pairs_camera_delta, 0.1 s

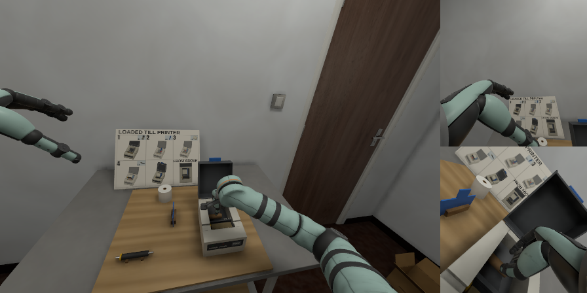R -18 240 627, -10 89 45, -20 -46 86, 12, tips 13 22 105, 13 57 105, 5 36 63. L -229 -21 243, 33 31 89, 56 70 -45, 81, tips 13 10 103, 18 -89 104, 3 -89 105. Base. Camera 1367, 9 -91 -41

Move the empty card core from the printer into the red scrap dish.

R: position x=-2 y=+20 z=+9 grip=+1 thumb thumb_x=-1 thumb_y=+0 thumb_z=+0 index index_x=+0 index_y=+0 index_z=+0 middle middle_x=+0 middle_y=+0 middle_z=+0 | L: position x=+0 y=+0 z=+0 | base forward=+0 left=+0 turn_left=+0.0
